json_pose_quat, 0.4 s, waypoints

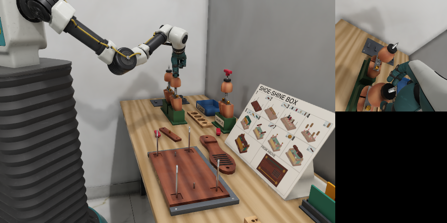R 573 -387 258, 0 -1 -100, 86 50 -1, 41, tips 15 19 125, 23 75 125, 6 75 125, -10 40 66, -21 39 59. Base. Camera -636 -1089 536, 80 50 -33, 53 -85 -1
{"arm": {"position": [0.573, -0.387, 0.258], "rotation": [0.002, 0.498, 0.867, -0.006], "gripper": 0.041, "thumb": [0.015, 0.019, 0.125], "index": [0.023, 0.075, 0.125], "middle": [0.006, 0.075, 0.125], "ring": [-0.010, 0.040, 0.066], "little": [-0.021, 0.039, 0.059]}, "base": [0.000, 0.000, 0.000]}

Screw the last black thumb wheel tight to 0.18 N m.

{"arm": {"position": [0.574, -0.387, 0.259], "rotation": [-0.002, 0.239, 0.971, -0.002], "gripper": 0.042, "little": [-0.022, 0.039, 0.058]}, "base": [0.001, 0.000, 0.000]}
